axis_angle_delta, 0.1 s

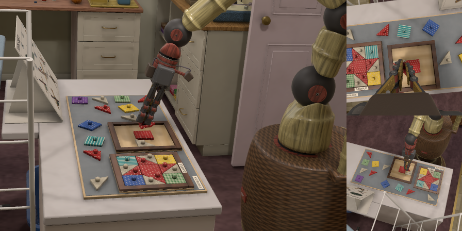R 529 -55 98, 29 2 -96, 4 -100 -1, 8. Camera 698 1558 795, -15 -91 -39, -99 12 8

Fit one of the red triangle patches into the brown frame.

position: -2.9 -3.5 -0.2; rotation: -0.28 0.31 0.91 1.3; gripper: 0.7
